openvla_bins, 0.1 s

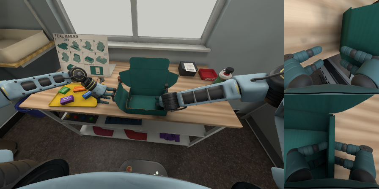R 151 41 613, 15 6 99, 99 -7 -15, 5, tips 19 -14 108, 19 7 107, -19 4 105, -19 -19 108. L -174 35 569, 57 56 61, 82 -32 -47, 39, tips 19 27 112, 19 -28 112, -19 -27 112, -19 28 112. Base. Head 6 50. Camera 520, 0 -64 -77

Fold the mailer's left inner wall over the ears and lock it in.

128 128 128 128 128 128 0 128 128 128 128 128 128 128 128 128 128 128 128 139 127 126 127 137 121 89 128 128 128 128 128 128 128 128 128 128 128 128 128 128 128 128 128
